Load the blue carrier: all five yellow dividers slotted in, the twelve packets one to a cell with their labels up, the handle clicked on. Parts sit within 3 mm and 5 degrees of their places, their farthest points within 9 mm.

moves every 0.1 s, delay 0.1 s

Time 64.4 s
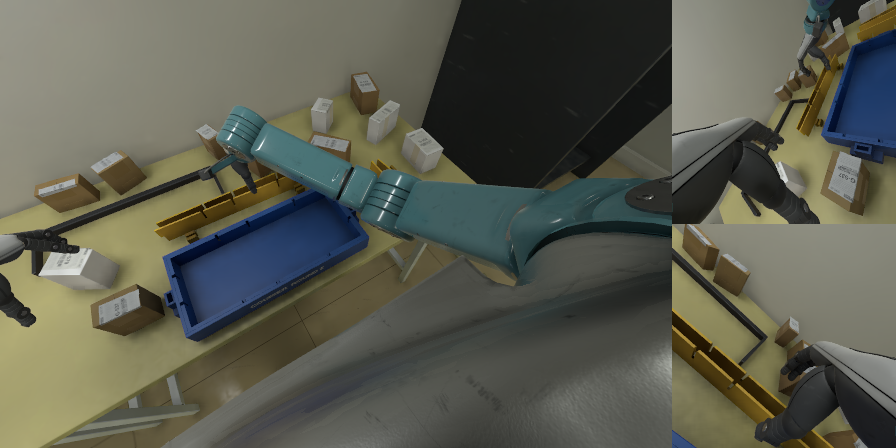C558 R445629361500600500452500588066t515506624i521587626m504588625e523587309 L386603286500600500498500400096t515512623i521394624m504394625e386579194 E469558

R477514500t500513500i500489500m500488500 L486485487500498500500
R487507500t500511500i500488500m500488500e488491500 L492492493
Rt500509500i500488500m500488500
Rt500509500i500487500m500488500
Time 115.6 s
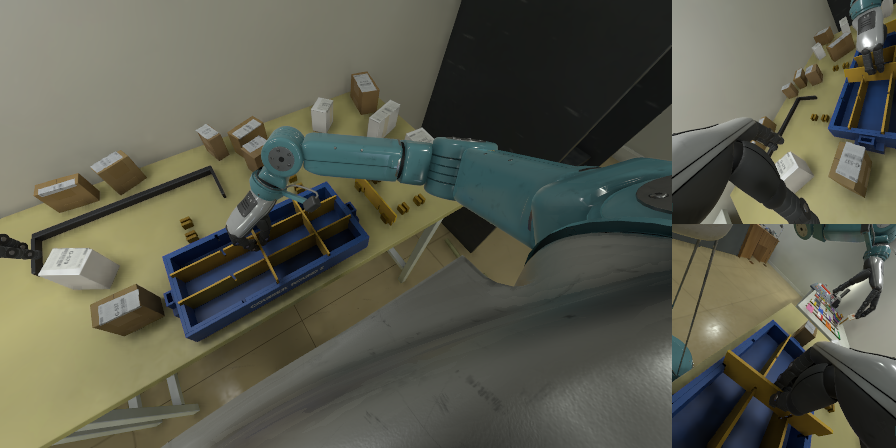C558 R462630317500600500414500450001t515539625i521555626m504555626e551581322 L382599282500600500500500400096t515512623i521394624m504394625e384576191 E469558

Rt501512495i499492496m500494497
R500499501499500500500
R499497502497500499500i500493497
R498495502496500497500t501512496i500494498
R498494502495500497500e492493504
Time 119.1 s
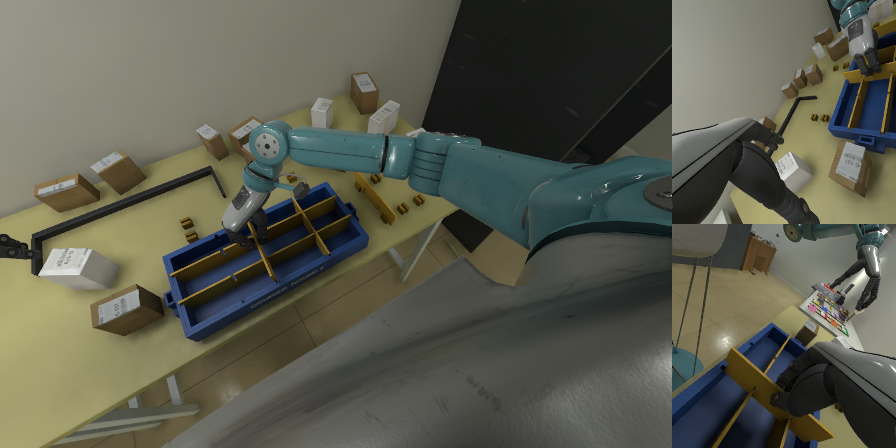C558 R460631317509599488414502449000t516540624i521554625m504553625e544580323 L382599282500600500500500400096t515512623i521394624m504394625e384576191 E469558

hold
R500499500
hold
hold
R500500500499498502500
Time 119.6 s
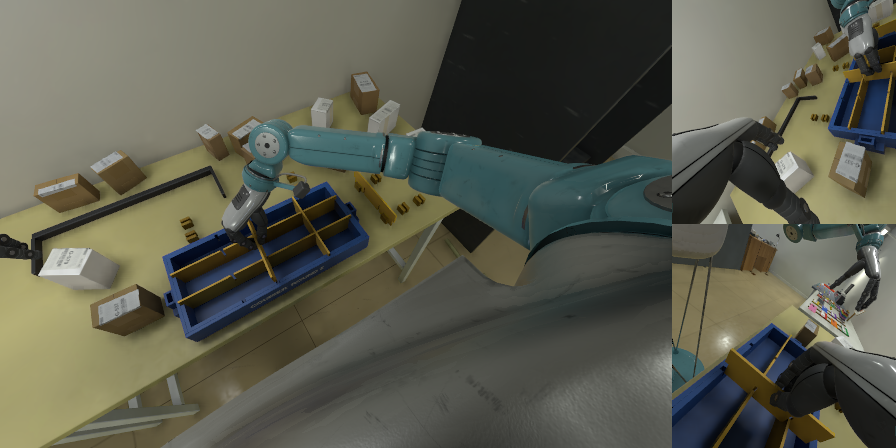C558 R461630317509599488414502449000t516540624i521554625m504553625e545579323 L382599282500600500500500400096t515512623i521394624m504394625e384576191 E469558

R501500501497497505500
R501500501496497505500
R501500500497497504500
hold
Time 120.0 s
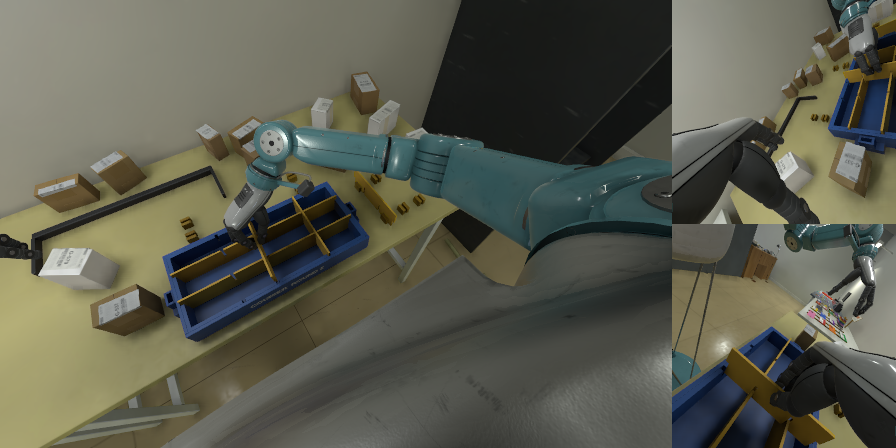C558 R461630318504599485416494445000t516540624i521555625m504553625e546581322 L382599282500600500500500400096t515512623i521394624m504394625e384576191 E469558

R501500500500499501500
hold
hold
hold
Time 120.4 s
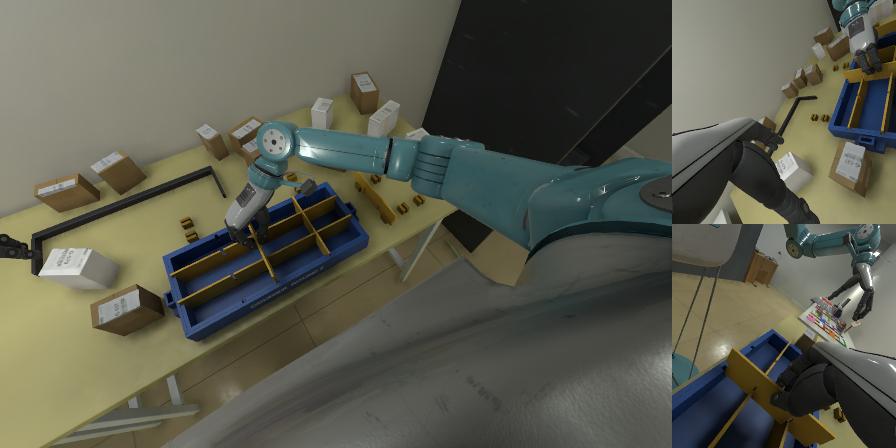C558 R461630317502599484417493444000t516540624i521555625m504553625e546581322 L382599282500600500500500400096t515512623i521394624m504394625e384576191 E469558

R500501501
R500502501
R500502500
R500503500
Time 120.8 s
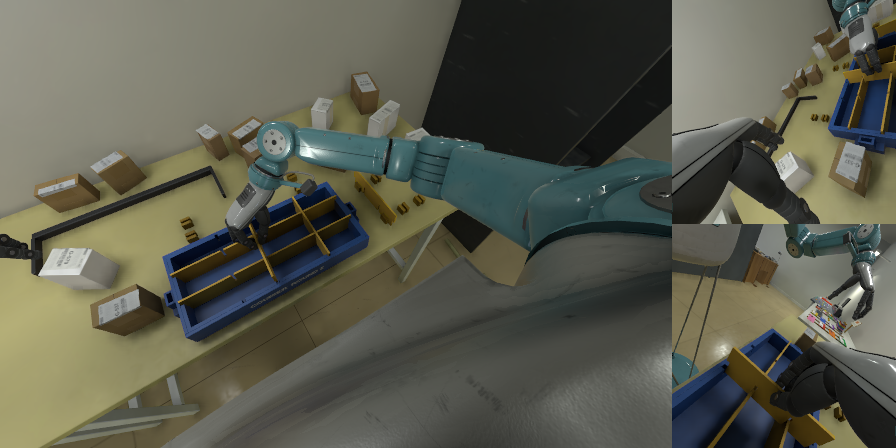C558 R461631318502599484417493444000t516540624i521555625m504553625e546581322 L382599282500600500500500400096t515512623i521394624m504394625e384576191 E469558

R500504500
R500504500
R500504500
R500504499
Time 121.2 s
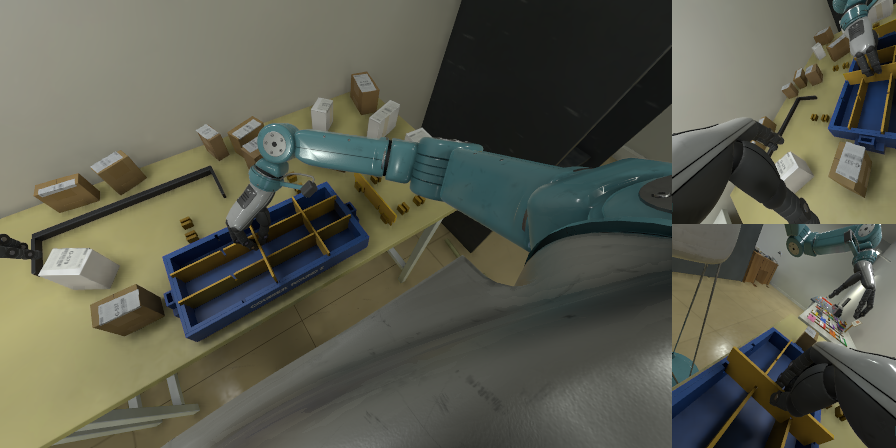C558 R461632318502599484417493444000t516540624i521555625m504553625e546581322 L382599282500600500500500400096t515512623i521394624m504394625e384576191 E469558

R501504499
R501504500
R500504500
R500506500
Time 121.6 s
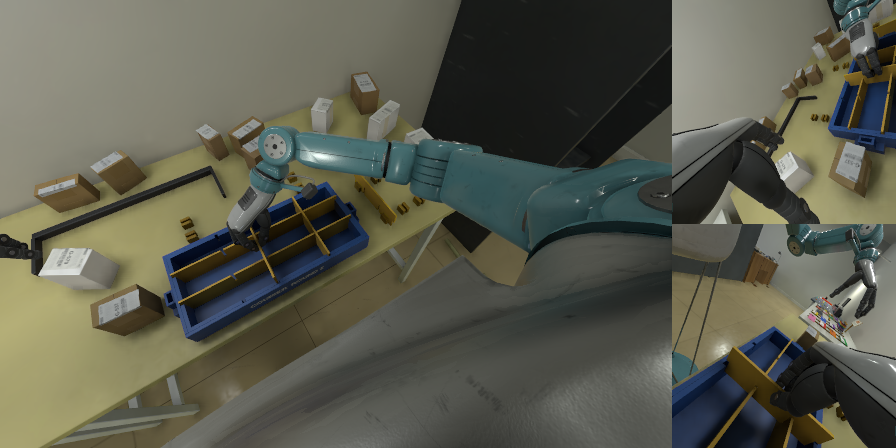C558 R461633318502599484417493444000t516540624i521555625m504553625e545582321 L382599282500600500500500400096t515512623i521394624m504394625e384576191 E469558

R500506500
R500506500
R500506500
R501507500
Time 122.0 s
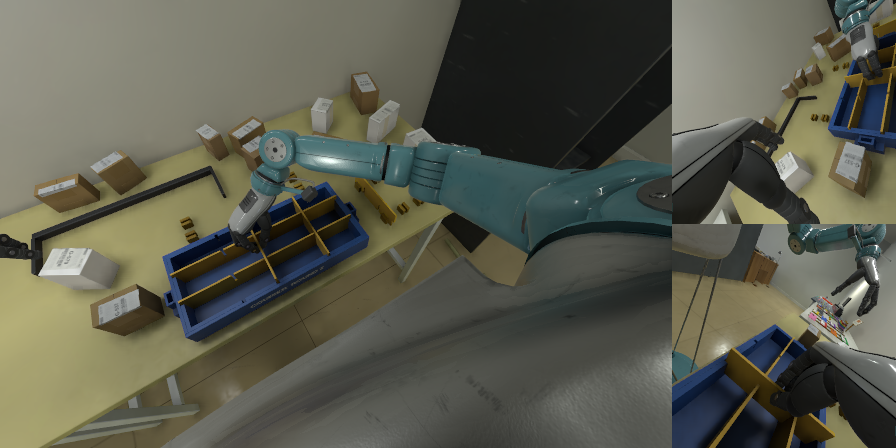C558 R461635318502599484417493444000t516540624i521555625m504553625e545583321 L382599282500600500500500400096t515512623i521394624m504394625e384576191 E469558

R501507500
R500507500
R500507500
R500506500
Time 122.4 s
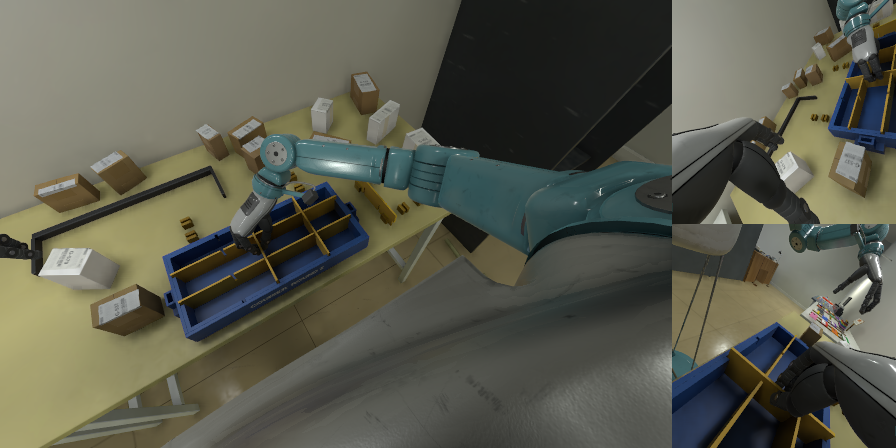C558 R461638318502599484417493444000t516540624i521555625m504553625e545584320 L382599282500600500500500400096t515512623i521394624m504394625e384576191 E469558

R500504500
R500503500
hold
hold
hold
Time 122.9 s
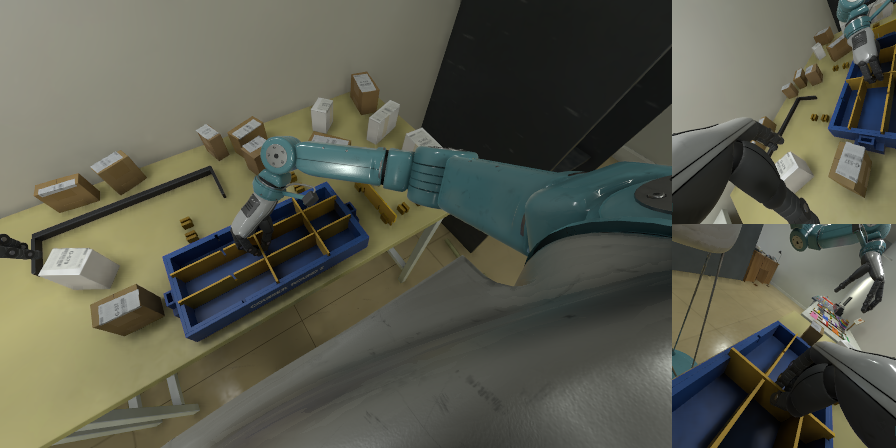C558 R461638318502599484417493444000t516540624i521555625m504553625e545584320 L382599282500600500500500400096t515512623i521394624m504394625e384576191 E469558

R500503500
R500504500
R500504500
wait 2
Rt501506498i500497499m500498499
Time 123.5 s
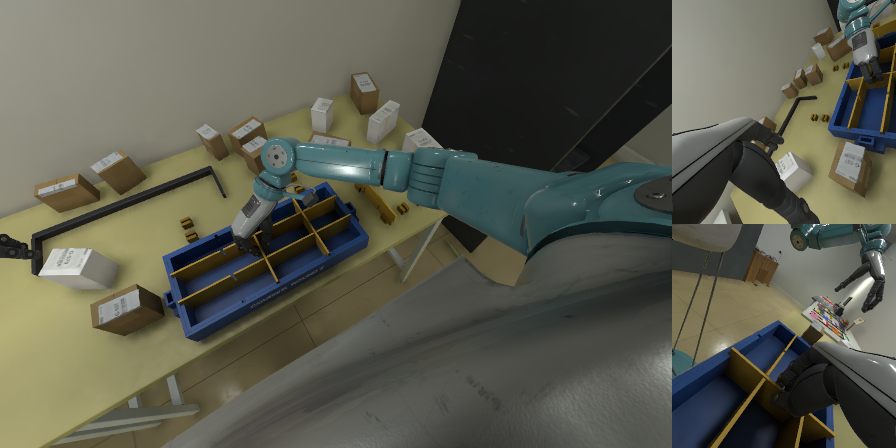C558 R461639318502599484417493444001t516539624i521556626m504554626e544584320 L382599282500600500500500400096t515512623i521394624m504394625e384576191 E469558

R500502500t500501500i500500501m500499500
R500501500t500499500i500501500m500501500
Rt500498500i500502500m500502500
R500500500t500498500i500502499m500503500
R501496501t500497500i500503500m500503500
R502482502t500494500i500506500m500507500
R507470505i500505500
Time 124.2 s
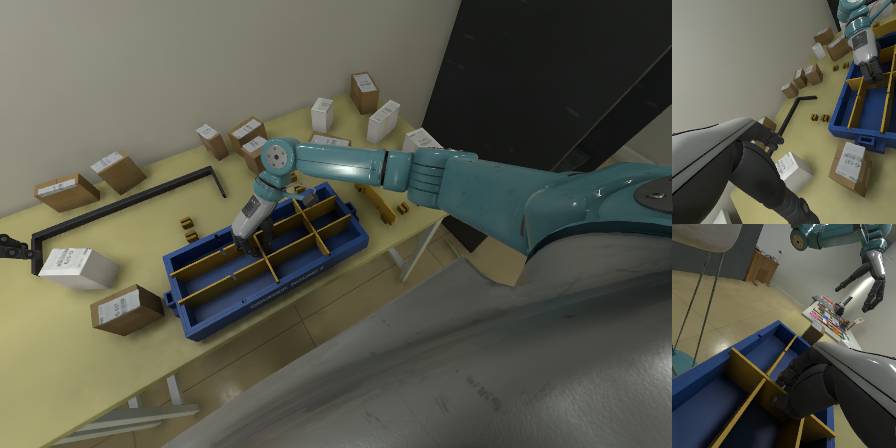C558 R461638318502599484417493444006t516536624i521558626m504557626e545583321 L382599282500600500500500400096t515512623i521394624m504394625e384576191 E469558

R522475513501500500500t499496500
R537487523502501500500
R545496527503502500500e541491506
R547500528503502501500e541490504
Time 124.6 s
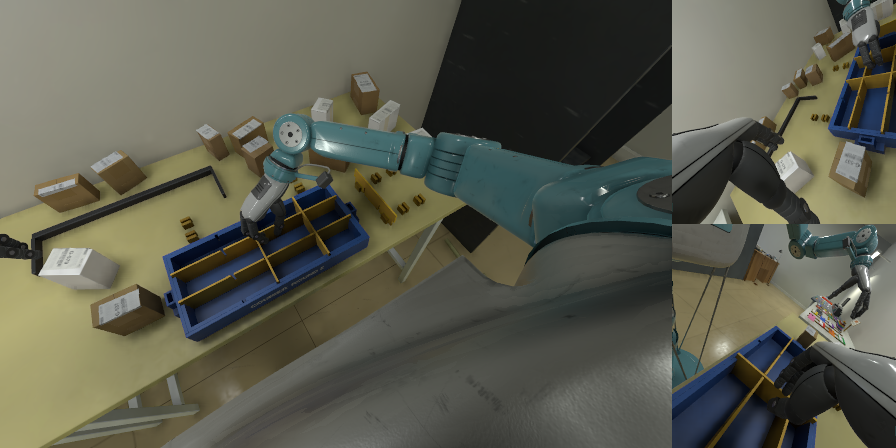C558 R473629325502599487417494445016t515532624i521562625m504562626e559579324 L382599282500600500500500400096t515512623i521394624m504394625e384576191 E469558

R547502528503501501500
R547502529503501500500
R547502529503501500500
R547502528503501500500
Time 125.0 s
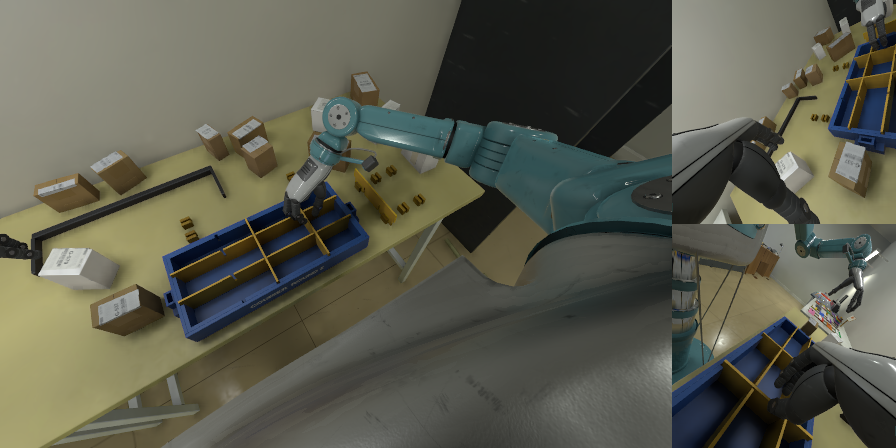C558 R493629337501600492416496447016t515531624i521562625m504562626e575575323 L382599282500600500500500400096t515512623i521394624m504394625e384576191 E469558

R546502528503502500500
R546502529503502500500
R546502529503501500500
R545502527503501500500
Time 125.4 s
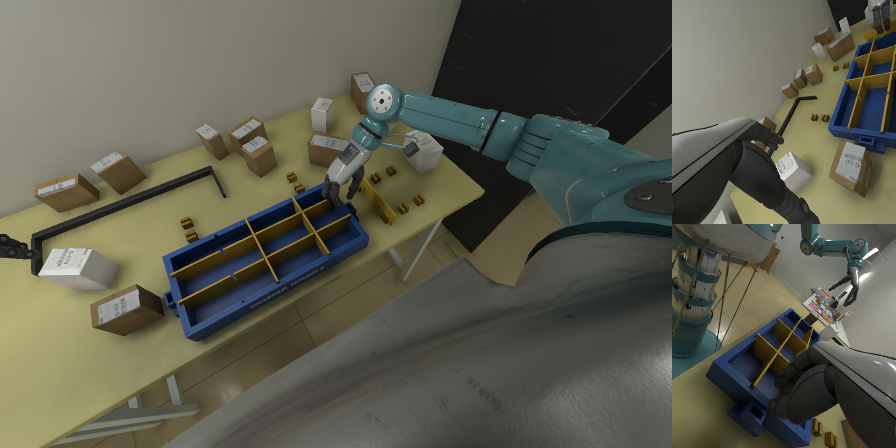C558 R513630349500600496414498448016t515531624i521562625m504562626e586571320 L382599282500600500500500400096t515512623i521394624m504394625e384576191 E469558

R537501523503501500500e514489498
R528501517502501499500
R515500509501501499500
R505500503
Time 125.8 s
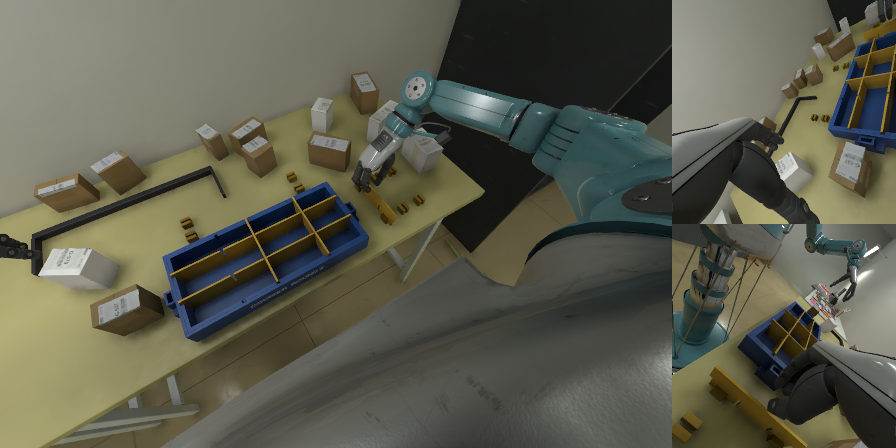C558 R528631358500600500414500450016t515531624i521562625m504562626e590568319 L382599282500600500500500400096t515512623i521394624m504394625e384576191 E469558

hold
hold
R500511500
R500522500
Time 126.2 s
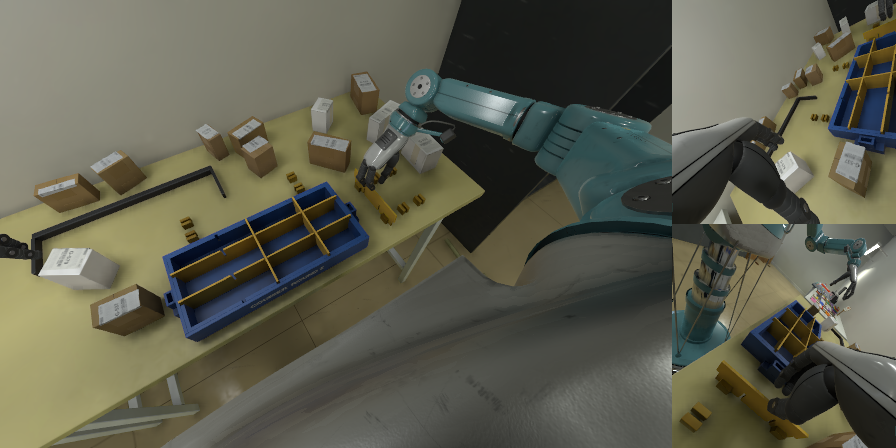C558 R529631358500600500413500450016t515531624i521562625m504562626e590568319 L382599282500600500500500400096t515512623i521394624m504394625e384576191 E469558

R500525499
R499520500
R500511500
R500504500
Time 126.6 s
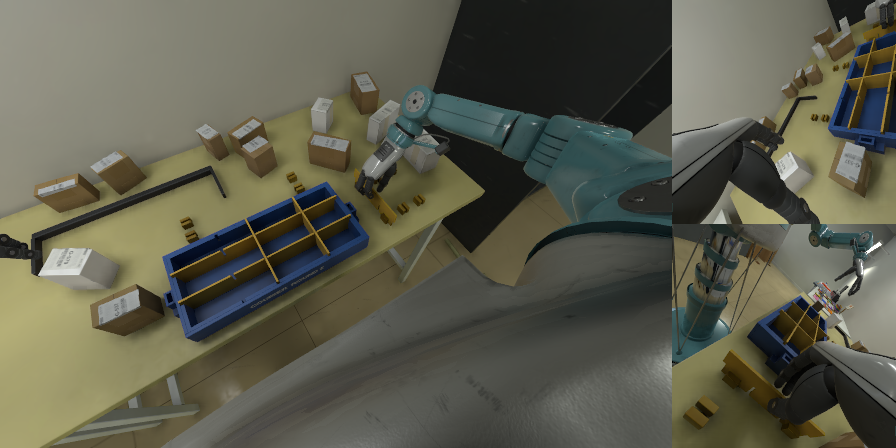C558 R529640358500600500414500450016t515531624i521562625m504562626e587572319 L382599282500600500500500400096t515512623i521394624m504394625e384576191 E469558

hold
hold
Rt500503500i500497500m500497500
Rt500506500i500495500m500494500
Ri500495500
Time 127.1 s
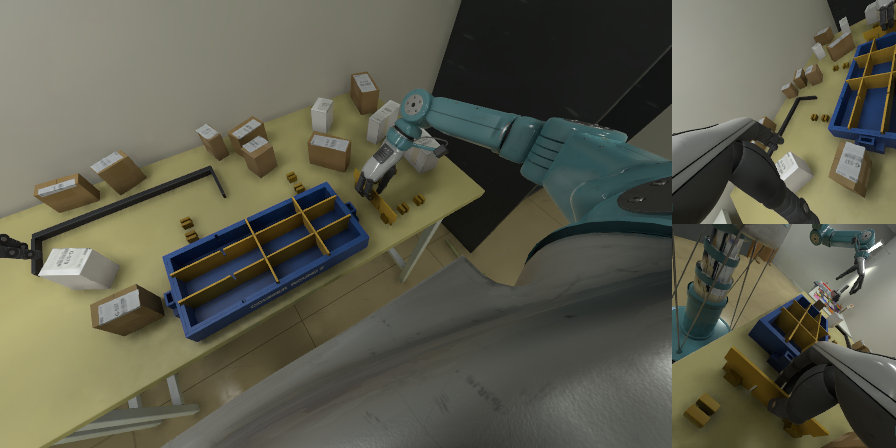C558 R529641358500600500413500450011t515534625i521560626m504560626e587572319 L382599282500600500500500400096t515512623i521394624m504394625e384576191 E469558

Rt500505500i500495500m500494500
Rt500505500i500495500m500494500
Rt500505500i500494500m500494500
Rt500501499i500497499m500498499
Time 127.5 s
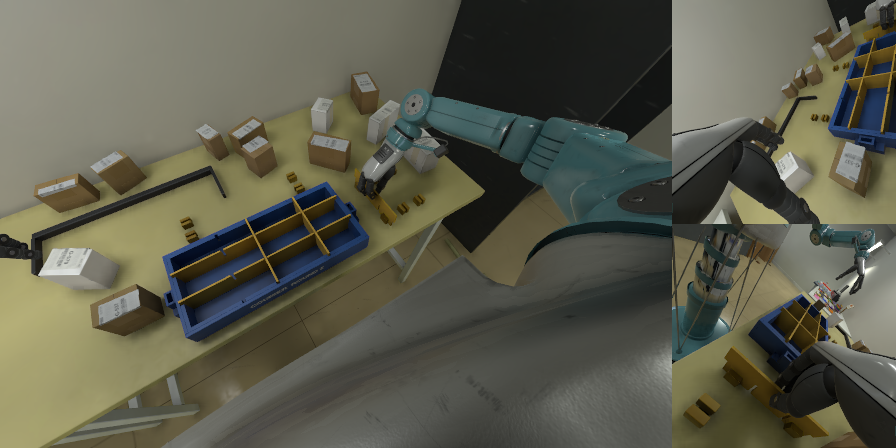C558 R529641358500600500413500450001t515538625i521555626m504554626e587572319 L382599282500600500500500400096t515512623i521394624m504394625e384576191 E469558

Rt501506497i500497498m501498498
Rt501511496i499496498m501497498
Rt501513496i499494498m500496498
R500499499
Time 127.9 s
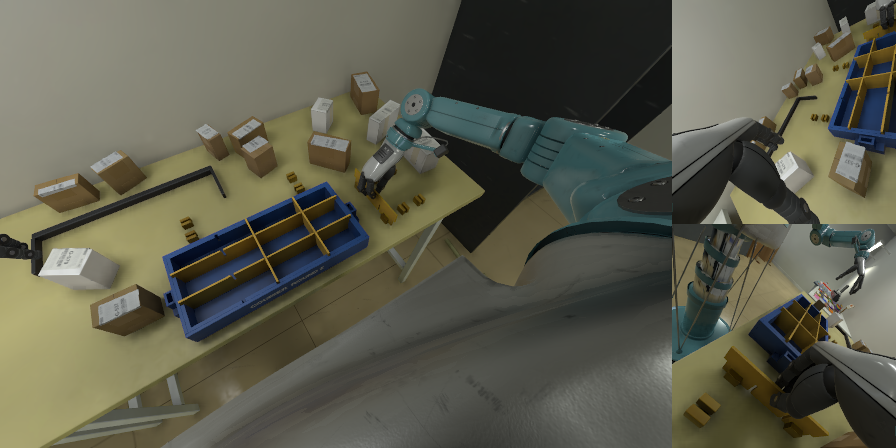C558 R529641358500600500413500450000t515539624i521554625m504554626e587572319 L382599282500600500500500400096t515512623i521394624m504394625e384576191 E469558

R500492500i500493497m500495497
R500485500
R500482500
R500483500
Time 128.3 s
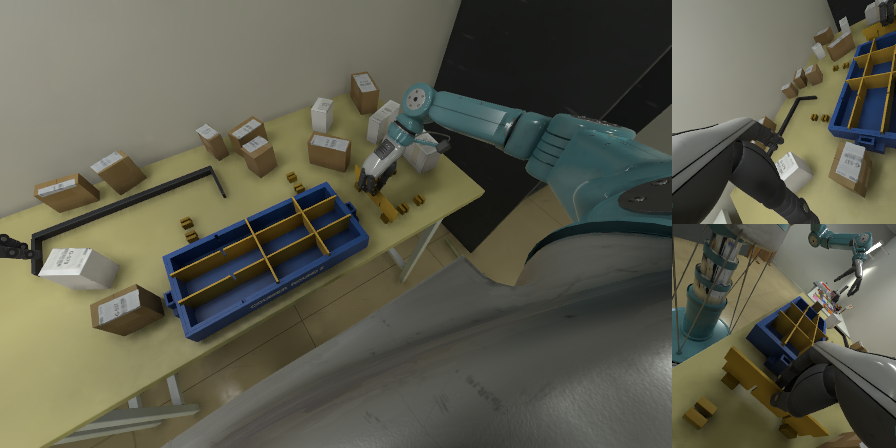C558 R529636358500600500413500450000t515539624i521554625m504554625e589570319 L382599282500600500500500400096t515512623i521394624m504394625e384576191 E469558

R500489500
R499496500
hold
hold
Rt502511496
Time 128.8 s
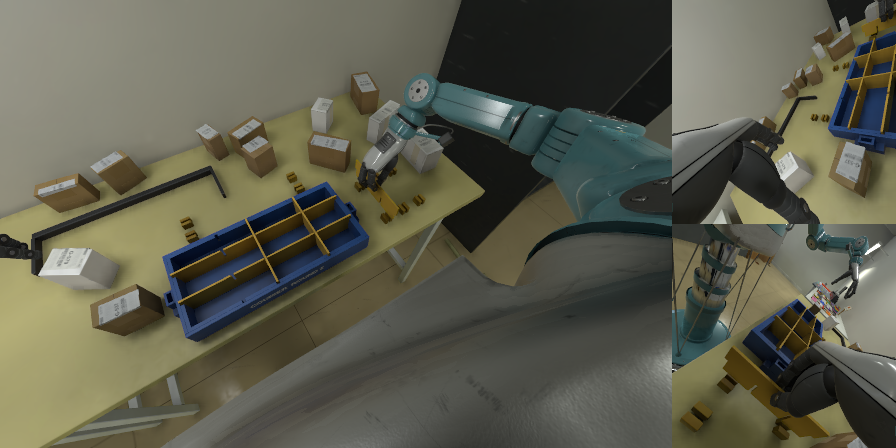C558 R529633358500600500413500450000t515539624i521554625m504554625e590569319 L382599282500600500500500400096t515512623i521394624m504394625e384576191 E469558

hold
hold
Ri499494498
Rt501511496
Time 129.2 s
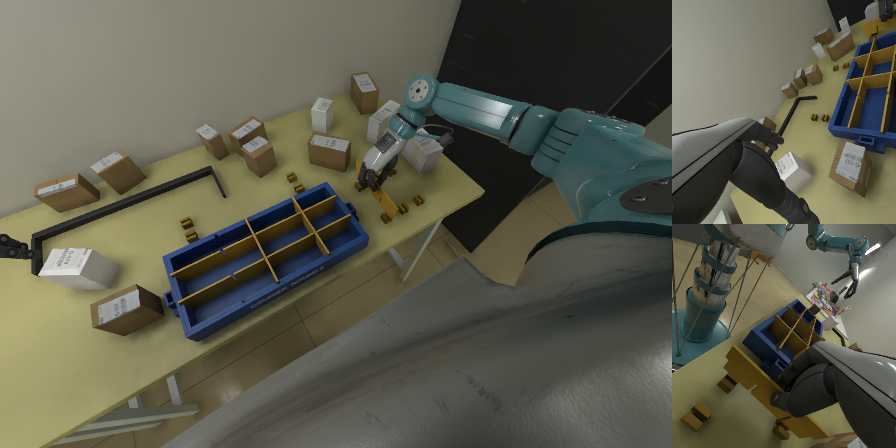C558 R529633358500600500413500450000t516540624i521554625m504554625e590569319 L382599282500600500500500400096t515512623i521394624m504394625e384576191 E469558

hold
hold
hold
hold
R498485499
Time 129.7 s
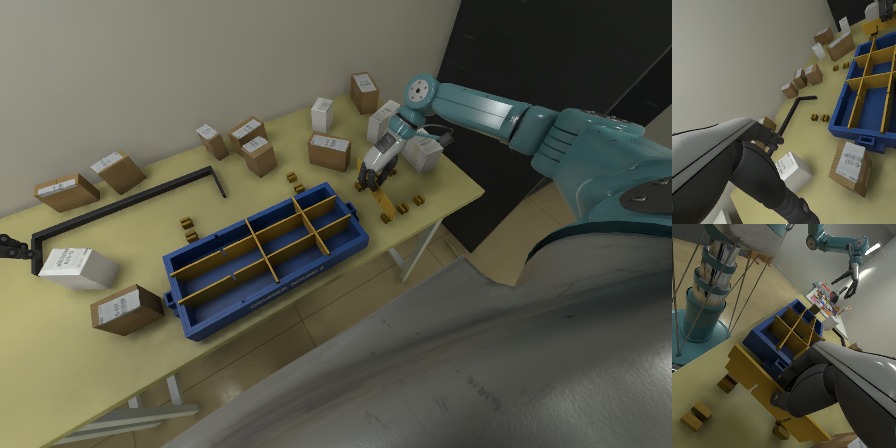C558 R529633358500600500413500450000t516540624i521555625m504554625e589569319 L382599282500600500500500400096t515512623i521394624m504394625e384576191 E469558

R493470496
R481466488
R468472480499499501500
R458483474e489500506
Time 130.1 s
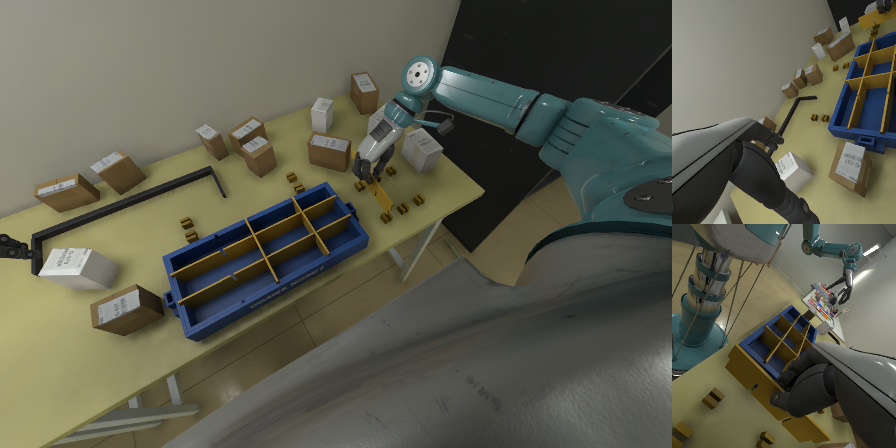C558 R521620353500600500414500449000t516540624i521555625m504554625e590566320 L382599282500600500500500400096t515512623i521394624m504394625e384576191 E469558

R453494471499499500500
R452498470499499500500
R452499471499498501500
R453499471
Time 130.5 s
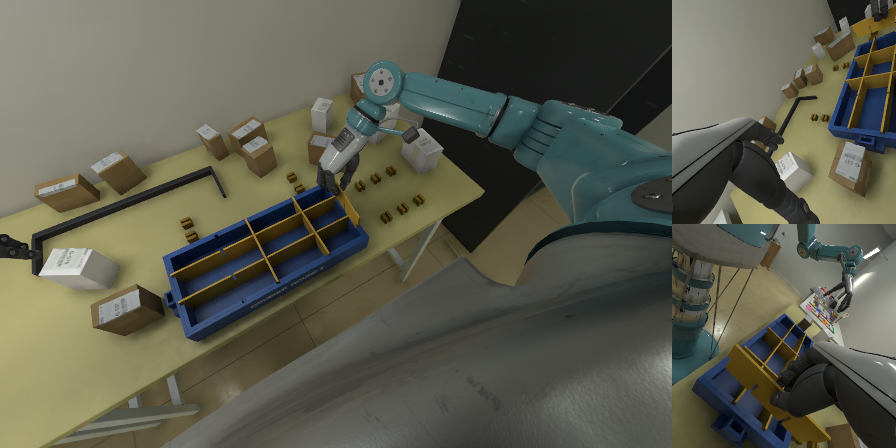C558 R500619341500600498415499448000t516540624i521555625m504554625e581570323 L382599282500600500500500400096t515512623i521394624m504394625e384576191 E469558

R453499471499499501500
R452499470499499501500
R452499470499499501500e463508504
R452499470499498501500e462506503
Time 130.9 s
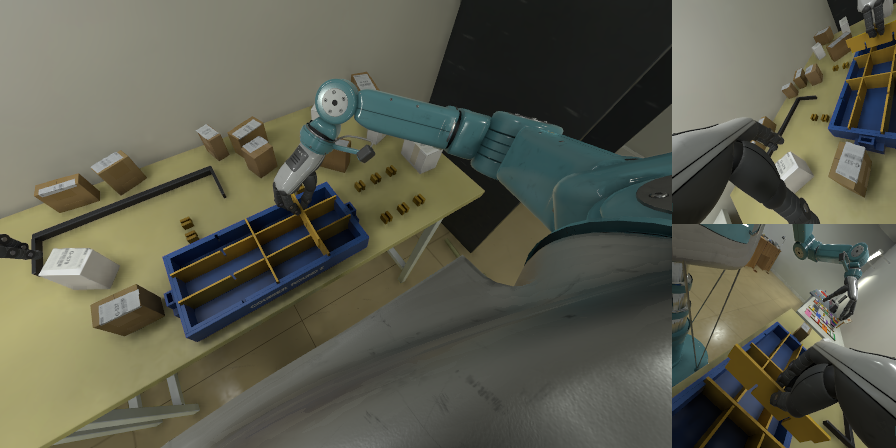C558 R479618328499600497416498446000t516540624i521555626m504554625e566574325 L382599282500600500500500400096t515512623i521394624m504394625e384576191 E469558

R453499471
R453499471
R453499470499499501500
R454501471
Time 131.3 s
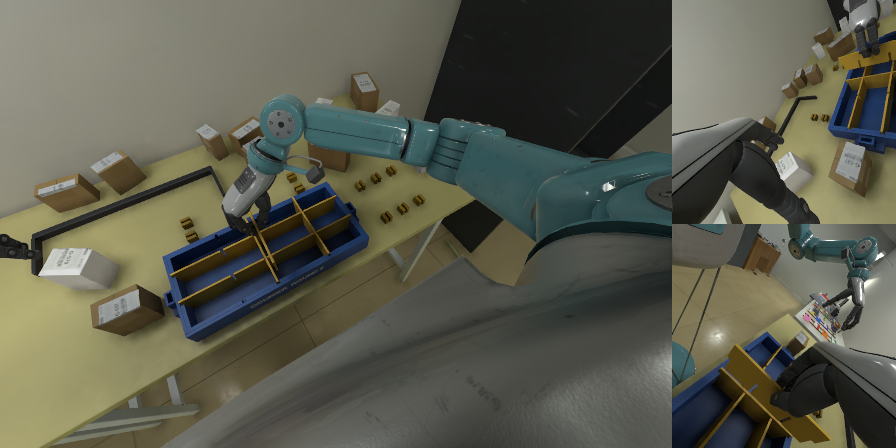C558 R458618316499600496417496445000t516540624i521555626m504554625e547577325 L382599282500600500500500400096t515512623i521394624m504394625e384576191 E469558

R458505474499499501500
R471512482
R486518491
R496513497
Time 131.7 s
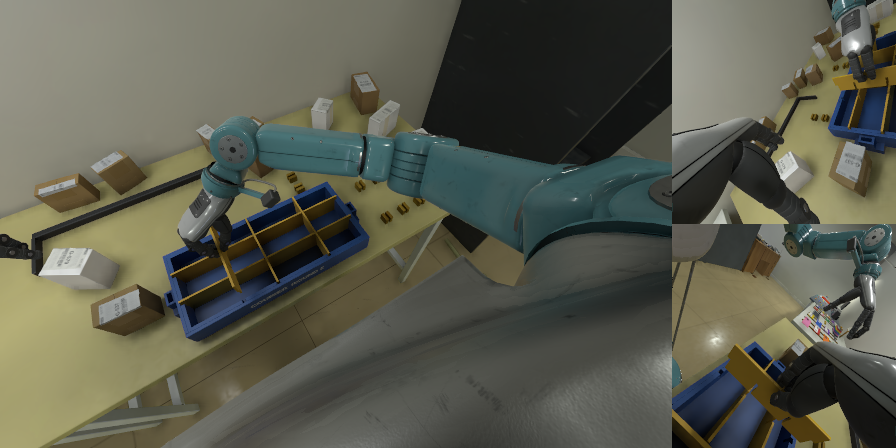C558 R445623308498600495417496444000t516540624i521555626m504554625e535579321 L382599282500600500500500400096t515512623i521394624m504394625e384576191 E469558

R499505499
hold
hold
hold
hold
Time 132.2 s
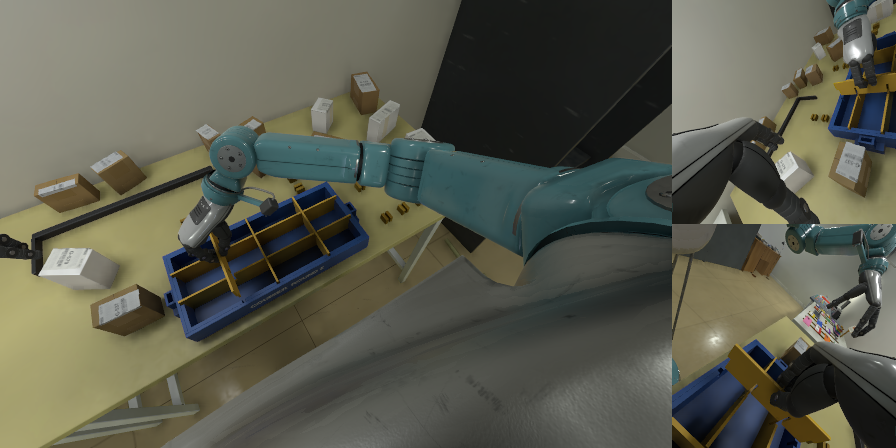C558 R445624308498600495417495444000t516540624i521555626m504554625e535580320 L382599282500600500500500400096t515512623i521394624m504394625e384576191 E469558

hold
R500500501500499500500
R500502501500499501500
R500503500499499501500
R500504500
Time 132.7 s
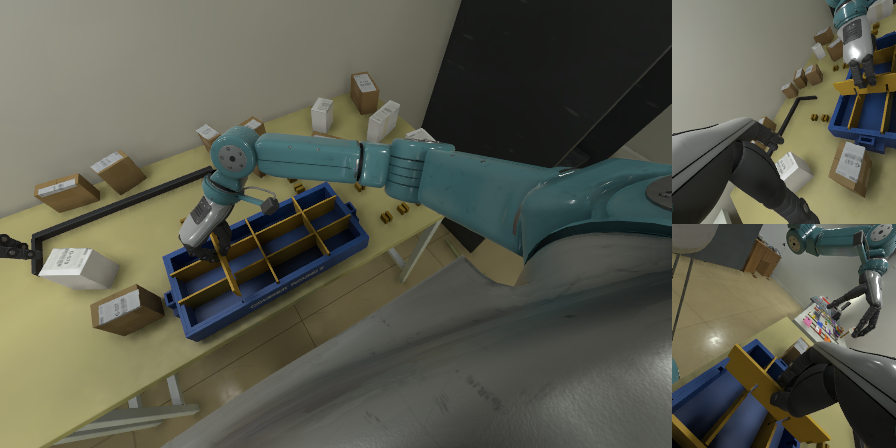C558 R445625308497600494418494443000t516540624i521555626m504554625e535580320 L382599282500600500500500400096t515512623i521394624m504394625e384576191 E469558

R500504500
R500505500
R500506500
R500506500
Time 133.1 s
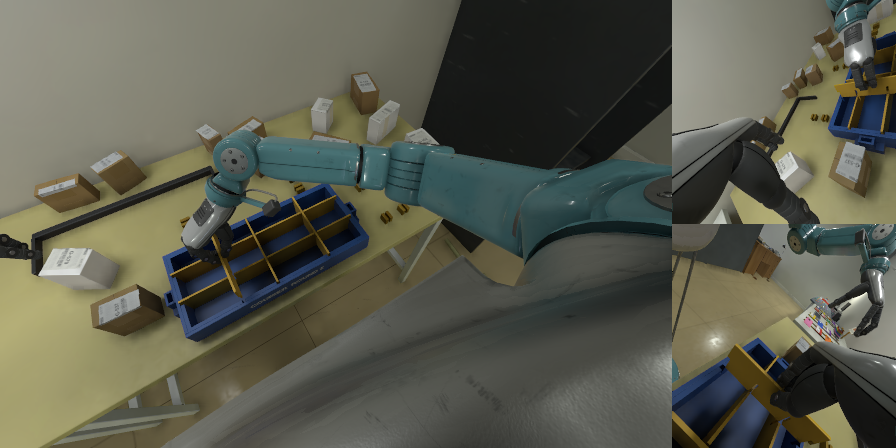C558 R445627308497600494418494443000t516540624i521555626m504554625e535581320 L382599282500600500500500400096t515512623i521394624m504394625e384576191 E469558

R500506500
R500507500
R501507500
R501507500
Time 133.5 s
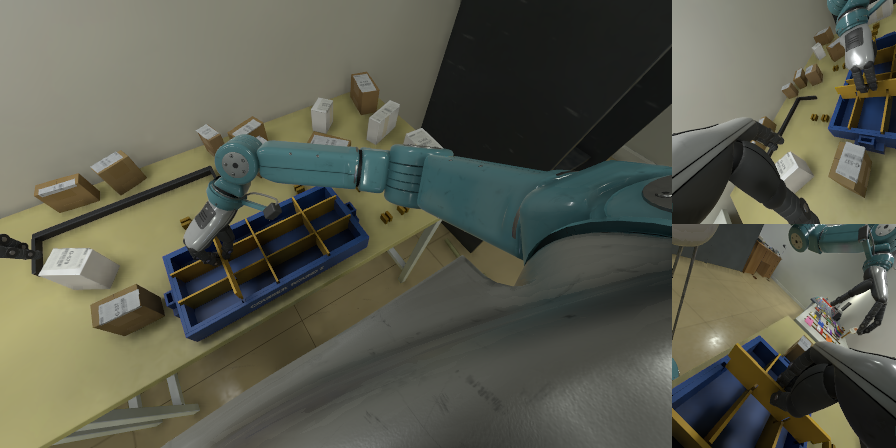C558 R445629308497600494418494443000t516540624i521555626m504554625e535582319 L382599282500600500500500400096t515512623i521394624m504394625e384576191 E469558

R500508500
R500508500
R500507500
R500506500
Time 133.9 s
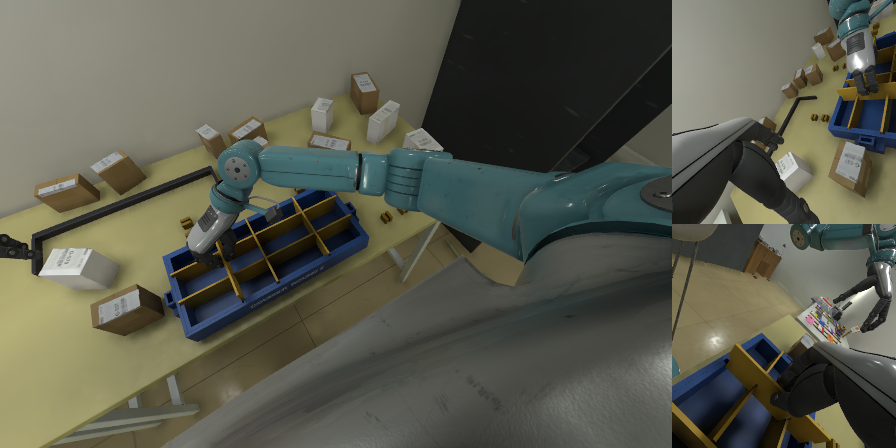C558 R445632308497600494418494443000t516540624i521555626m504554625e534583318 L382599282500600500500500400096t515512623i521394624m504394625e384576191 E469558

R500506500
R500507500
R500507500
R500507500
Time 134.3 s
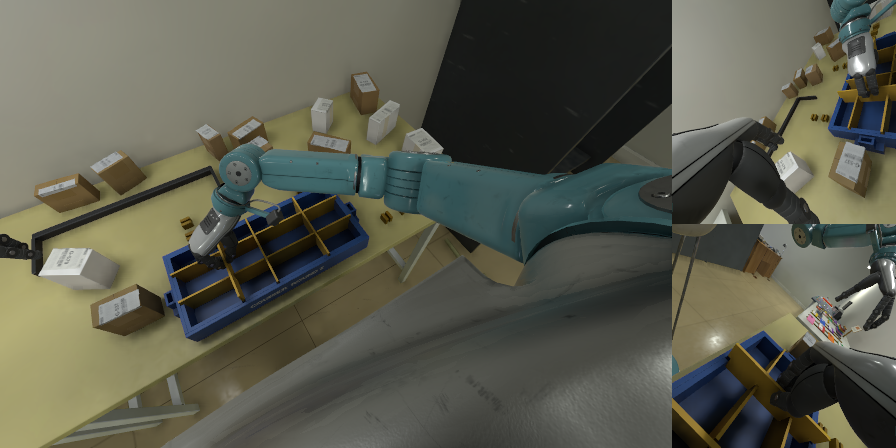C558 R444634308497600494418494443000t516540624i521555626m504554625e534584317 L382599282500600500500500400096t515512623i521394624m504394625e384576191 E469558

R500507500
R501507500
R501508500
R500508500
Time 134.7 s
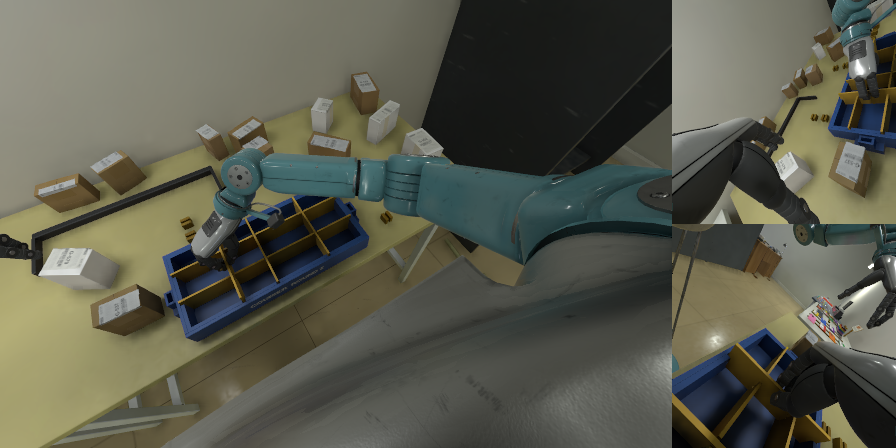C558 R445636308497600494418494443000t516540624i521555625m504554625e534585317 L382599282500600500500500400096t515512623i521394624m504394625e384576191 E469558

R500507500
R500507500
hold
R501503500
